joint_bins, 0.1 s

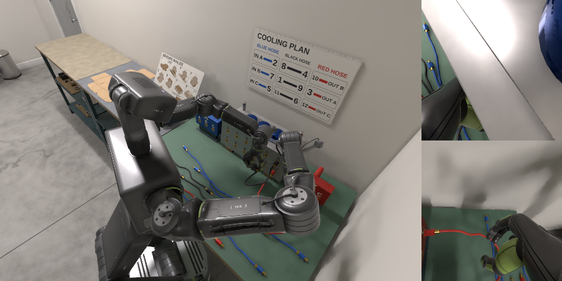R joints 115 33 -116 93 -86 103 -19, 504 -242 197, 16 10 -98, -26 -96 -14, 31, tips 15 24 124, 24 69 125, 6 69 125, -10 40 66, -22 39 59. L joints 88 9 -96 72 -88 89 -6, 518 -17 76, 15 -51 -85, 32 -79 53, 9, tips 15 -33 124, 24 -59 125, 7 -57 125, -10 -42 56, -22 -42 51. Torso joints 447. Base. Camera -1 -513 922, 33 63 -70, 90 -45 2

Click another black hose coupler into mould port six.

128 128 128 128 128 128 128 81 128 128 128 128 128 128 128 128 128 128 128 128 128 128 128 128 127 128 124 128 128 125 0 128 128 128 128 128 128 128 128 128 128 128 128 128 128 128 128 128 128 128
